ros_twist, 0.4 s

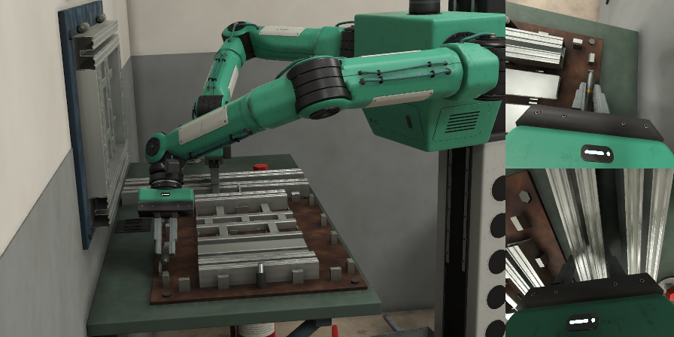R 476 -322 25, 1 1 -100, -35 -94 -1, 56. L 742 108 43, 23 54 -81, 94 -34 4, 15. Base. Camera 1104 1434 563, -37 -89 -26, -92 40 -4

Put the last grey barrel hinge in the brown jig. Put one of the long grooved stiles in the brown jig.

right_twist: {linear: {x: 0.000, y: 0.000, z: 0.000}, angular: {x: 0.00, y: 0.00, z: 0.00}}
right_gripper: {position: 0.046}
left_twist: {linear: {x: 0.002, y: 0.009, z: -0.008}, angular: {x: 0.00, y: 0.01, z: 0.06}}
left_gripper: {position: 0.008}
cmd_vel: {linear: {x: 0.000, y: 0.000}, angular: {z: 0.000}}
